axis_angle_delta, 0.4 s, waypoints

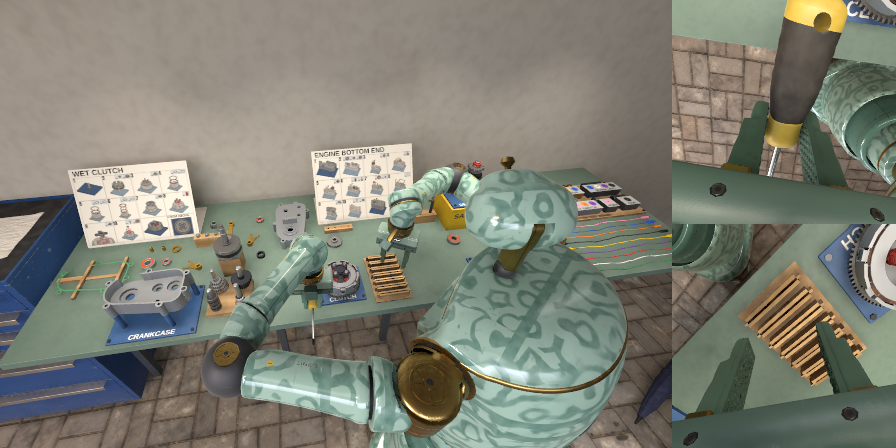R 352 -77 176, 0 3 -100, 91 42 1, 52. L 433 174 133, 0 1 -100, -65 -76 -1, 26. Base. Camera 34 467 865, 54 -52 -67, -70 -71 -1

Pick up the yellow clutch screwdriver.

right position: 8.8 -0.3 6.4; rotation: 0.91 0.40 -0.12 27.2
left position: 1.2 -6.4 2.4; rotation: -0.60 -0.56 -0.57 19.1; gripper: 0.0
base: 0.0 0.0 0.0
